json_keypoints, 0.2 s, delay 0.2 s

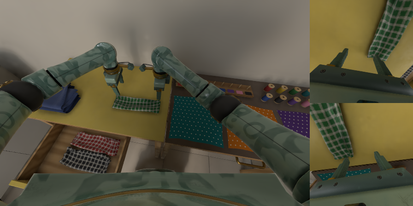R 539 -25 817, 0 0 -100, 99 -10 0, 75. L 567 193 816, 0 0 -100, -100 9 0, 77. Base. Head 0 58. Camera 156 0 1307, 53 0 -85, 0 -100 0
{"right": {"points": [538.4, -25.1, 937.0, 491.4, -19.8, 816.9, 585.8, -29.7, 817.1]}, "left": {"points": [566.2, 192.6, 935.6, 518.5, 197.0, 815.3, 615.0, 188.1, 815.8]}, "base": [0.0, 0.0, 0.000], "head": [-0.001, 1.011]}

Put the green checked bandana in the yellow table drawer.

{"right": {"points": [530.0, -22.4, 941.0, 485.9, -26.1, 821.0, 574.4, -18.0, 821.1]}, "left": {"points": [559.3, 194.1, 938.1, 515.4, 189.6, 817.9, 604.3, 198.8, 818.3]}, "base": [0.0, -0.1, 0.000]}
